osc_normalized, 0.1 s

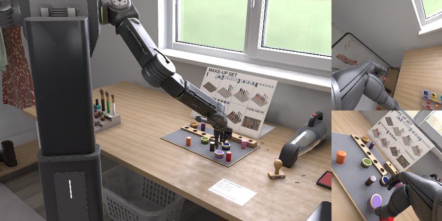R -12 -624 833, 0 0 -100, 79 -61 0, 51, tips 13 7 105, 20 71 105, 6 70 105, -8 34 55, -18 33 50. L 546 31 1351, 0 0 -100, -100 0 0, 81, tips 13 10 103, 18 -89 104, 3 -90 105, -11 -90 102, -24 -88 86. Base. Camera -1330 -223 1511, 92 -12 -36, -13 -99 0

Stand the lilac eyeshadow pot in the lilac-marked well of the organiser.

[0.000, 0.000, 0.000, 0.000, 0.000, 0.000, -0.25, 0.000, 0.000, 0.000, 0.000, 0.000, 0.000, 0.000, 0.000, 0.000, 0.000, 0.000, 0.000, 0.000, 0.000, 0.000, 0.000, 0.000, 0.000, 0.000, 0.000, 0.000, -1.00, 0.000, 0.000, 0.000, 0.000, 0.000, 0.000, 0.000, 0.000, 0.000, 0.000, 0.000, 0.000, 0.000, 0.000, 0.000, 0.000, 0.000, 0.000]
